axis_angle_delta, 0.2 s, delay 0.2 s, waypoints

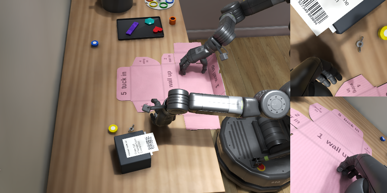R 493 -38 820, 0 0 -100, 100 -1 0, 72, tips 15 3 125, 21 90 125, 4 91 126, -12 91 122, -28 92 108. L 697 190 862, 26 -84 -47, 0 -49 87, 45, tips 15 -16 124, 21 -76 125, 4 -77 125, -12 -78 122, -27 -80 110. Base. Camera 783 905 1836, -5 -62 -78, -100 7 0

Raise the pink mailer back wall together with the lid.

right position: -0.3 0.1 -0.8; rotation: -0.05 -0.99 -0.11 6.6; gripper: 7.3; thumb: -0.1 0.1 0.0; index: 0.0 0.0 0.0; middle: 0.0 0.0 0.0; ring: 0.0 0.0 0.0; little: 0.0 0.0 0.0
left position: 0.5 -0.4 -0.9; rotation: -0.08 -0.47 -0.88 0.9; gripper: 3.5; thumb: 0.0 -0.5 0.0; index: 0.0 0.6 0.0; middle: 0.0 0.7 0.0; ring: 0.0 0.7 0.0; little: 0.0 0.8 -0.1
base: 0.0 0.0 0.0
